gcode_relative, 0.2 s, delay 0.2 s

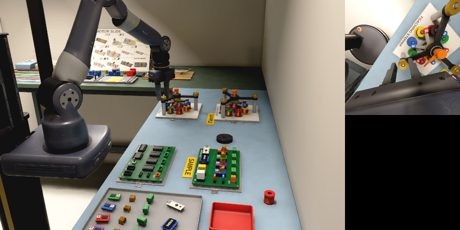R 333 370 97, 1 0 -100, 62 79 1, 33. Base. Camera 570 -952 540, -14 92 -37, 99 14 -3

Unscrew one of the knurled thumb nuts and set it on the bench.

G91 G1 X0.3 Y-0.1 Z0.0 A0.5 B0.0 C-25.5 S33.2
